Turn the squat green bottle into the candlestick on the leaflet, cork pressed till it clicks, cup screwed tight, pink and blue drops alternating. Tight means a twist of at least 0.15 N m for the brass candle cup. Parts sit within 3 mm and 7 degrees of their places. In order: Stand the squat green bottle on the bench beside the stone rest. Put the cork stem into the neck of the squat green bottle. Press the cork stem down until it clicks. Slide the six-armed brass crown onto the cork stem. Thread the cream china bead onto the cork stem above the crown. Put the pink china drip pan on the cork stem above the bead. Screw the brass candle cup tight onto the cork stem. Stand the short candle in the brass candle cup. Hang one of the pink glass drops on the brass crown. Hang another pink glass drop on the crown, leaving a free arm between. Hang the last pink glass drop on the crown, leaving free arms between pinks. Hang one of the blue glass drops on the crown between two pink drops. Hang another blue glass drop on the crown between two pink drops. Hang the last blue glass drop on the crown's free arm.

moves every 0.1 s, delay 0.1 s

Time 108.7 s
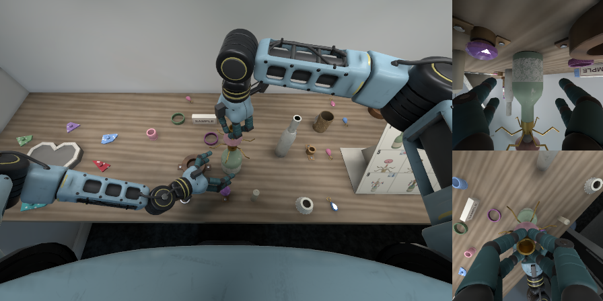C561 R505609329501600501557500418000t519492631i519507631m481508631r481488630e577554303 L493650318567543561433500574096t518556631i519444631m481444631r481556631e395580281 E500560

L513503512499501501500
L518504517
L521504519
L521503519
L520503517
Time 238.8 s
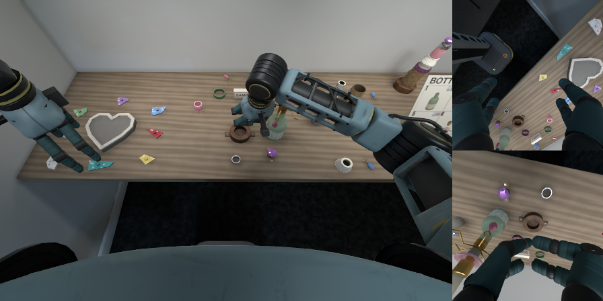C560 R520619345502596529402507484000t501500632i519513606m481513606r481487605e586578293 L419588305500600499433500575096t518556631i519444631m481444631r481556631e372547247 E500560

R500498499
hold
hold
hold
B504500500
B510500500
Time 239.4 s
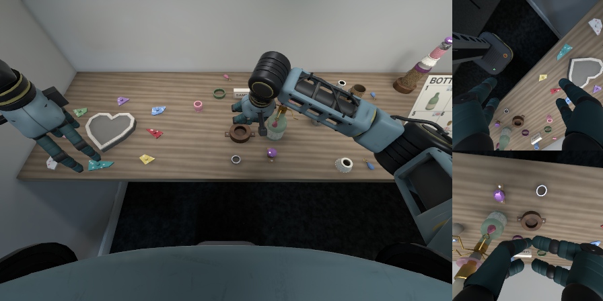C560 R520618346498596529400501492000t501500632i519513606m481513606r481487605e587579293 L419588305500600499433500575096t518556631i519444631m481444631r481556631e372547247 E500560

B517500500
B524500500
B531500500
B537500500
B542500500
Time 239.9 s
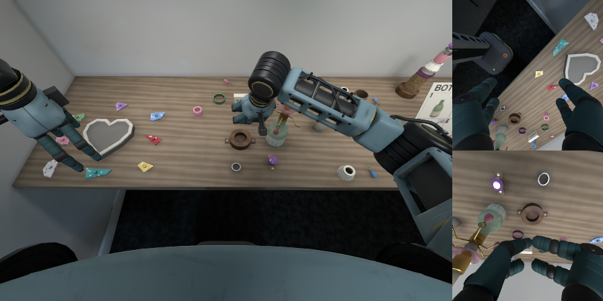C560 R520618346498596529400501492000t501500632i519513606m481513606r481487605e586579296 L419588305500600500433500575096t518556631i519444631m481444631r481556631e372548250 E500560

B547500500
B551500500
B554500500
B556500499
B557500499
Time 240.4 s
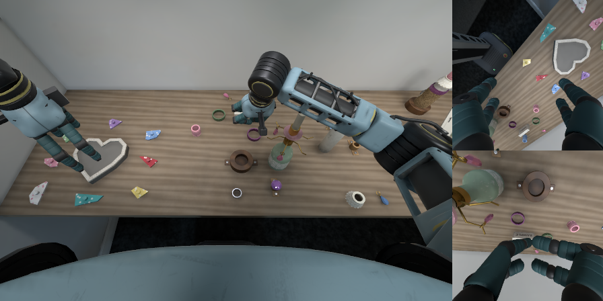C560 R520618346498596529400501492000t501500632i519513606m481513606r481487605e586579296 L419588305500600499433500575096t518556631i519444631m481444631r481556631e372548250 E500560

B558500500
B558500500
B556500500
B554500500
B551500500
